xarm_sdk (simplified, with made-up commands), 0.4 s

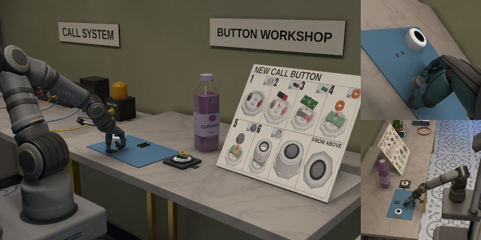R 432 178 3, 0 0 -100, 99 14 0, 18, tips 14 17 90, 14 59 91, 5 36 62. Base. Camera -470 -984 513, 70 66 -26, 68 -73 -1
arm.set_servo_cartesian([431.7, 178.1, 3.0, -179.8, 0.0, 97.9])
arm.set_gripper_position(188)
arm.move_thumb(13.9, 17.5, 90.3)
arm.move_index(14.0, 59.3, 91.2)
arm.move_middle(5.3, 36.5, 61.7)
base.move(0.0, 0.0, 0.0)

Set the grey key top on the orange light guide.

arm.set_servo_cartesian([431.7, 178.1, 3.1, -179.8, 0.0, 97.9])
arm.set_gripper_position(93)
arm.move_thumb(14.7, 23.0, 90.3)
arm.move_index(15.3, 51.2, 91.3)
arm.move_middle(5.3, 36.4, 62.9)
base.move(0.2, -0.2, 0.0)
